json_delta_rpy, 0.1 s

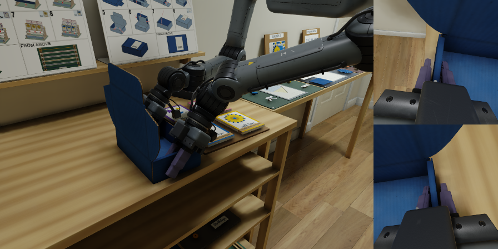R 580 -190 25, 66 -7 -75, -4 -100 6, 21. L 592 22 24, 65 0 -76, -6 -100 -5, 21. Base. Camera 913 476 423, -57 -69 -44, -78 62 3

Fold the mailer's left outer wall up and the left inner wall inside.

{"right": {"position": {"x": 0.1, "y": 0.3, "z": 8.3}, "rotation": {"roll": 0.9, "pitch": 0.1, "yaw": 0.0}, "grip": 0.44}, "left": {"position": {"x": -0.1, "y": -0.2, "z": 7.9}, "rotation": {"roll": -1.1, "pitch": 0.1, "yaw": 0.0}, "grip": 0.44}}
